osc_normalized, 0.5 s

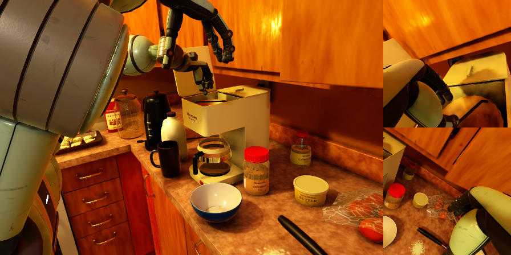R 448 -75 507, 0 0 -100, 100 0 0, 96, tips 15 -12 123, 21 106 124, 4 106 125, -13 107 122. L 637 278 373, 36 7 -93, -74 -59 -33, 25, tips 15 -27 124, 21 -66 125, 4 -68 125, -12 -69 122. Camera 247 -541 547, 34 88 -33, 92 -39 -8

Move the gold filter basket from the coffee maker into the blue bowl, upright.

[0.000, 0.000, 0.000, 0.000, 0.000, 0.000, -1.00, 0.000, 0.000, 0.000, 0.000, 0.000, 0.000, 0.000, 0.000, 0.000, 0.000, 0.000, 0.000, 0.062, 0.008, -0.084, 0.005, 0.003, 0.010, 0.41, 0.000, 0.000, 0.000, 0.000, 0.000, 0.000, 0.000, 0.000, 0.000, 0.000, 0.000, 0.000]
